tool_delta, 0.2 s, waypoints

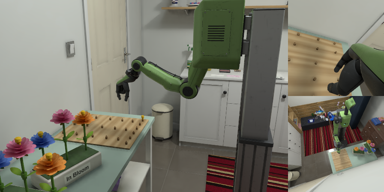R -121 445 1365, -3 99 -10, -76 4 65, 18, tips 15 23 124, 15 70 126, 6 44 74, -10 40 66. Base. Camera 643, 0 30 95, 100 1 0

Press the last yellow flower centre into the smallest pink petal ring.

R452500528499497511499t500500500i500500500m500500500r500500500 B500500500
